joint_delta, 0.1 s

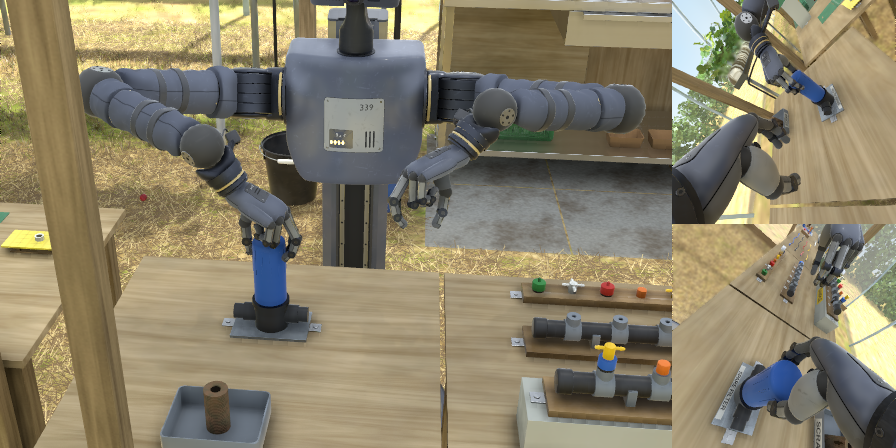R joints 111 52 -107 106 123 -56 -36, 484 -137 164, -1 -1 -100, 16 99 -1, 50, tips 14 14 124, 25 78 125, 6 78 125, -9 40 59, -21 39 54. L joints 106 58 -88 117 105 -53 -22, 488 123 235, 28 -7 -96, -22 97 -14, 46, tips 15 -16 124, 24 -77 125, 6 -78 126, -10 -40 66, -21 -39 60. Torso joints 649. Base. Camera 1762 42 930, -87 -4 -49, -5 100 0

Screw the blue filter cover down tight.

R586519409588357605798485t504536491i498482497m500481495r499501498l500501499 L499500499501499501500501t500500500i500500500m500499500r500500499l500500500 B500500500
